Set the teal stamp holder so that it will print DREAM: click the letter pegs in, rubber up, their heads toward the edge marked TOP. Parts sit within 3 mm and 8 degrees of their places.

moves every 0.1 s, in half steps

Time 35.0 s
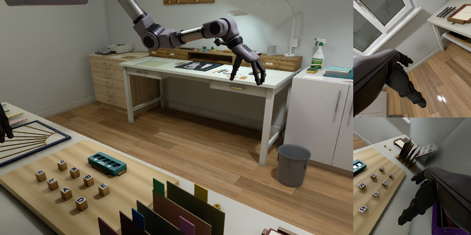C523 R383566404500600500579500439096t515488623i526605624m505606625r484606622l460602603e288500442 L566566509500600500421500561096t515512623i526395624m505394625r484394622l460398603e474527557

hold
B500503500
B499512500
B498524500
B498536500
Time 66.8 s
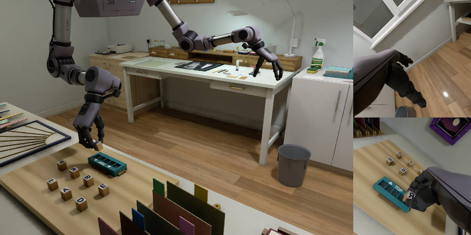C523 R429603452516599503447511416018t515529624i522561626m505562625r488542556l472540551e377552531 L607579571500600500421500561096t515512623i526395624m505394625r484394622l460398603e515540618

R508506492502524498500
R504504496500512500500
R500502500500506500500
R500500500
hold
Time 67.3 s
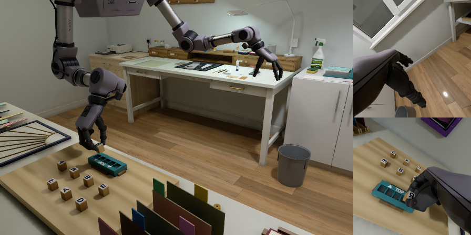C523 R430604451517599502437512424018t515529624i522561626m505562625r488542556l472540551e381553529 L607579571500600500421500561096t515512623i526395624m505394625r484394622l460398603e515540618

hold
R500512500496500498500t502515496i499491497m500494498r500501500
R502524498494500496500t503524492i499487495m500490496
R502526500t504528489i499485494m500488495
R502520500t504529489i499484494m500487495
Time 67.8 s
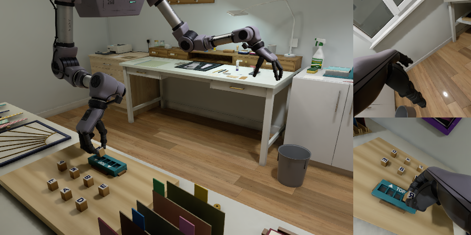C523 R430608451519598500437512423016t515530624i522561625m505561625r488543556l472540551e381553530 L607579571500600500421500561096t515512623i526395624m505394625r484394622l460398603e515540618

R502514500498500500500l500501500
R500510500
R496506500
R494502498
R498502500500500508500
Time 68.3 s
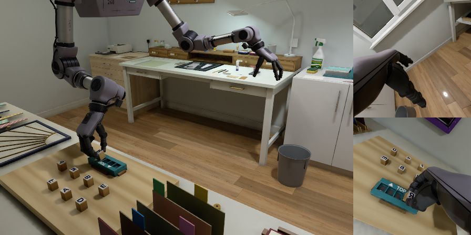C523 R430611451519598499437511423016t515530624i522561626m505561625r488543556l472540551e381553531 L607579571500600500421500561096t515512623i526395624m505394625r484394622l460398603e515540618

R504504502498500516500
R510508502498500522500
R512508500498500524500
R510506500498500514500
hold
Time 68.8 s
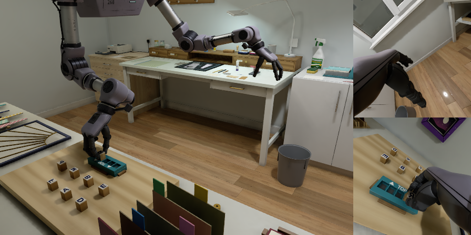C523 R431612451502600497436499423016t515530624i522561626m505561625r488543556l472541551e391554531 L607579571500600500421500561096t515512623i526395624m505394625r484394622l460398603e515540618

hold
hold
R500506500t504533486i498481493m500485493
R500510500t506539482i498478491m500482491
R500514502t506540480i498477490
R500518502m500482491
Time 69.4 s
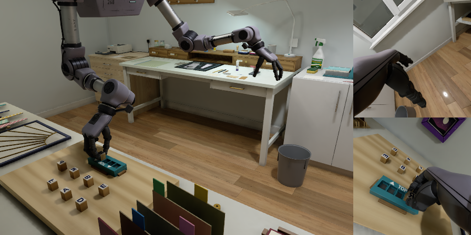C523 R431612450502600496436498423016t514530624i522560626m505561625r488543556l472541551e391554531 L607579571500600500421500561096t515512623i526395624m505394625r484394622l460398603e515540618

R500524502
R500522502
R500524502i498478490m500481490
Rt504531487i499484493m500486493
R500512504t501512497i500495498m500495498
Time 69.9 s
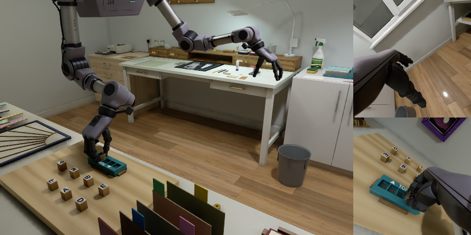C523 R431614450502600496436498423015t513529624i522559625m505560624r488543556l472541551e391554531 L607579571500600500421500561096t515512623i526395624m505394625r484394622l460398603e515540618

R500502504t500501500i500501501m500501501
R500502504t501500500i500501501m500501501
R500502502i500501500m500501500
Rt500500499
Rt500498499i500502499m500502499
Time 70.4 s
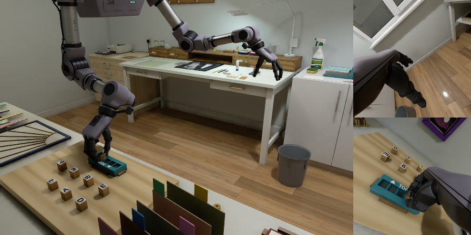C523 R431614451502600497436499423020t514527624i522563626m505563625r488543556l472541551e391554531 L607579571500600500421500561096t515512623i526395624m505394625r484394622l460398603e515540618

Rt500494500i501508499m500507500r500499503l500499502
Rt501492500i501510499m500509500r500498506l501498505
Rt501496501i501507500m500506501r500497507l501497506
Rt501500501i500502501r500499506l500498505
R500486500l500499504
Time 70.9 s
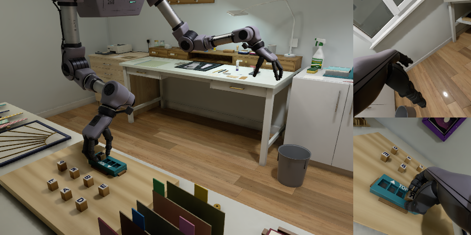C523 R431614451502600497436499423035t515521624i523572625m505571625r489540563l473537557e391554531 L607579571500600500421500561096t515512623i526395624m505394625r484394622l460398603e515540618

R500468498i500499500r500500503
R504462484500482502500
R510464464500456502500
R516474446502438500500
R518488436502428500500
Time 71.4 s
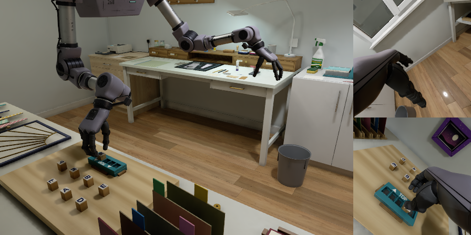C523 R433605444502600498460499408033t515523625i523571625m505571625r489540566l473537559e385553527 L607579571500600500421500561096t515512623i526395624m505394625r484394622l460398603e515540618

R520500434500426500500
R518506434500426500500
R518506434500426502500
R520506432500424502500
R522508432500424500500
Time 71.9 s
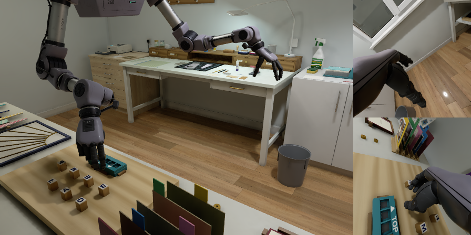C523 R439607426500600500530500404033t515523625i523571625m505571625r489540566l473537559e375549508 L607579571500600500421500561096t515512623i526395624m505394625r484394622l460398603e515540618

R520508432500426500500
R516510442500436500500
R514510452500446498500
R510510468500460498500
R506510480500474500500
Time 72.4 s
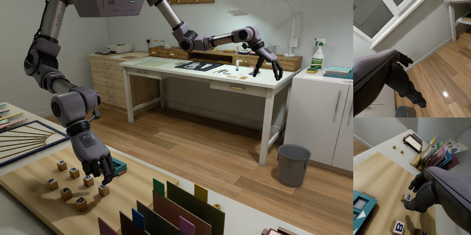C523 R443609412500600500576500435033t515523625i523571625m505571625r489540566l473537559e376543490 L607579571500600500421500561096t515512623i526395624m505394625r484394622l460398603e515540618

R502508492500488500500
R500504498500496500500
hold
hold
R500510500
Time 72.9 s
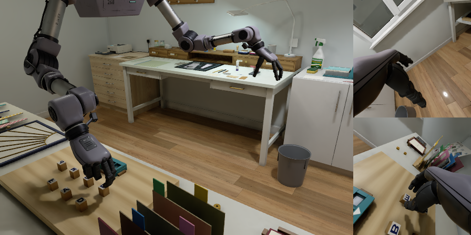C523 R443610411500600500579500439033t515523625i523571625m505571625r489540566l473537559e378542488 L607579571500600500421500561096t515512623i526395624m505394625r484394622l460398603e515540618

R498522502t500502500i500499500m500498500
R500526502t500504499
R500522500t500509498i500497499m500496499r500500498l500501498
R500516498t500503500i500498500m500497500r500500499l500500501
R500512500t500503500i500496500m500495500r500500501l500500501
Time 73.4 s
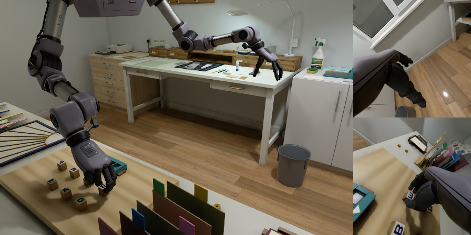C523 R443616411500600500579500439024t515529624i522568625m505568625r489540565l473538558e381544489 L607579571500600500421500561096t515512623i526395624m505394625r484394622l460398603e515540618

Rt500501501r500500501
Rt500503500i500496500m500495500
Rt500503500i500496500m500495500
Rt500499500i500496500m500499500
R500498500t500502499i500501500m500499499
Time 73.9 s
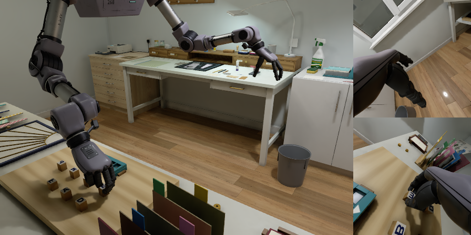C523 R443616411500600500579500439020t515529625i522564625m505563626r489540566l473538560e381544489 L607579571500600500421500561096t515512623i526395624m505394625r484394622l460398603e515540618

R498482500t500507498i500499499m500497498r500500499l500500499
R498464502500504500500t501512497i500498499m500495498r500500497l500500497
R498452512500524504500t501512497i500495499
R496450524500546506500m500494498r500500497
R494460542502562506500r500500497l500500498
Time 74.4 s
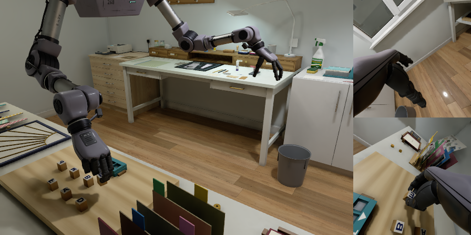C523 R443607413498600500567502426018t515531624i522565625m505563625r489540563l473538557e376544493 L607579571500600500421500561096t515512623i526395624m505394625r484394622l460398603e515540618

R492474554504570506500l500500498
R492486562504574508500r500500497l500500498
R490494564504576508500r500501497l500500498
R490498566506576508500
R488502566508576506500r500501497l500501498
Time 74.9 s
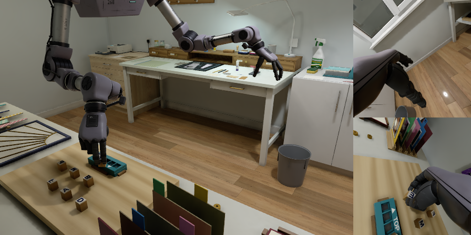C523 R440602430494600507506507400018t515531624i522564625m505563625r488541558l473538554e384551510 L607579571500600500421500561096t515512623i526395624m505394625r484394622l460398603e515540618

R488502564508574504500
R490504560508568504500
R492506550508556504500r500501499l500501498
R494506538506544504500
R496508524504528502500
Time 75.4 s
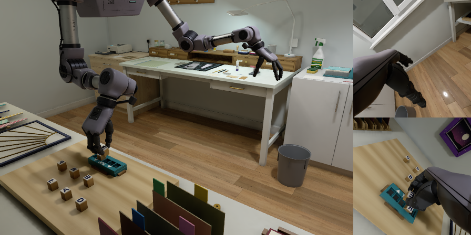C523 R437603444499599515450512414018t515531624i522564625m505563625r488542556l472539551e394554519 L607579571500600500421500561096t515512623i526395624m505394625r484394622l460398603e515540618

R498506512504516500500
R500504504
hold
hold
hold
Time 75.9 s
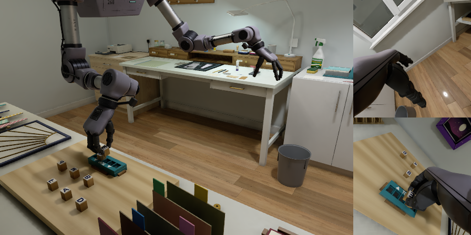C523 R437604446500599517444514418018t515531624i522564625m505563625r488542556l472539551e395554519 L607579571500600500421500561096t515512623i526395624m505394625r484394622l460398603e515540618

R498512502496500502500t501513496i500494498m500493497l500501500
R498524504494498502500t502521492i499489496m500489495r500500501
R500526506t503526490i499487495m500487494
R500518502m500486494r500501500
R500514500498500500500i499487496
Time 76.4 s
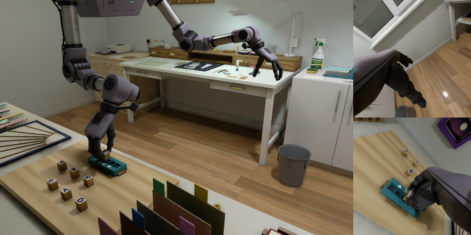C523 R437609446499599514445511417016t515532624i522564625m505562625r488542557l472540551e396554521 L607579571500600500421500561096t515512623i526395624m505394625r484394622l460398603e515540618

R500510500
R500506498t503526490
R502502492
R502502496492500498500
R500504504484500498500
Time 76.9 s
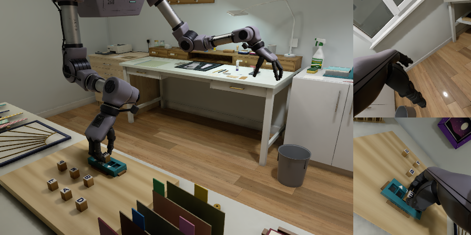C523 R437610445499599511445509417016t515532624i522563625m505562625r488543556l472540551e396554522 L607579571500600500421500561096t515512623i526395624m505394625r484394622l460398603e515540618

R498508514478500498500
R498508514476500498500
R498508510484500498500
hold
hold
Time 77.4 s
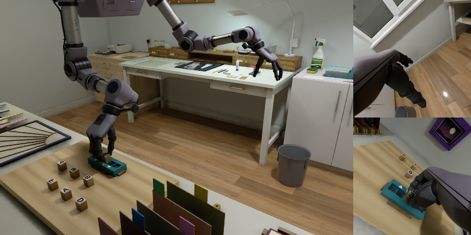C523 R437611447501600496445497417016t515532624i522563625m505562625r488543556l472540551e394554529 L607579571500600500421500561096t515512623i526395624m505394625r484394622l460398603e515540618

hold
R498508502t504530487i499485494m500485493
R498510502t505536482i499481493m500482491
R498516502t505537482m500481491
R498520502t505537481
R498524502i498481492
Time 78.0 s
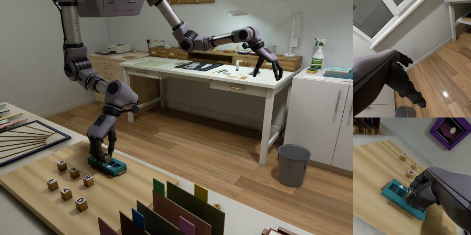C523 R437612447501600495445497417015t515532624i522563625m505562625r488543556l472540551e394554529 L607579571500600500421500561096t515512623i526395624m505394625r484394622l460398603e515540618

R498528504
R498524504
Rt504530488i499486496m500486494
R498514504t501511497i500496499m500495498
R498504504t501500500i500501500m500500501
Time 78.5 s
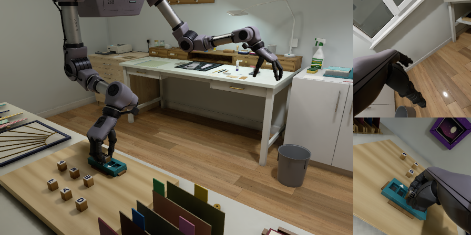C523 R437614447501600495445497417016t514531623i522563625m505562624r488543556l472540551e394554529 L607579571500600500421500561096t515512623i526395624m505394625r484394622l460398603e515540618

R498502504t500499500m500501500
Ri500501500
Rt499500500m500500499
Rt500498500i500503500m500502500
Rt500493500i501507500m500507500r500499503l500499502
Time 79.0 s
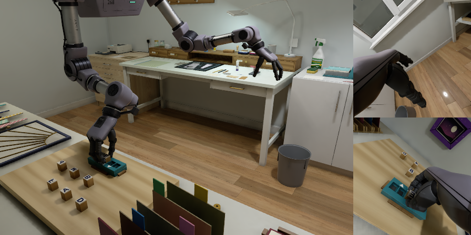C523 R436614447501600496445497417022t514528624i522566625m505565625r488543556l472540551e394554529 L607579571500600500421500561096t515512623i526395624m505394625r484394622l460398603e515540618

Rt501492500i501507500m500508500r500499505l501498505
Rt500495500i500504500m500505500r500499505l501498506
R500498500i500500501r500499505l500499505
R500482498t500501501r500499504l500500504
R500464494r500498504l500500502
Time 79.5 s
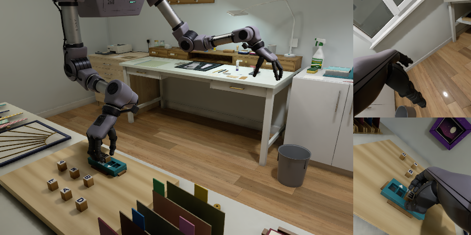C523 R436611447501600496445497417034t515522624i523571626m505571625r489541564l473538559e394554529 L607579571500600500421500561096t515512623i526395624m505394625r484394622l460398603e515540618

R496458466502502500500
R494464434
R493476408502504500500
R491496402
R491506400502504502500
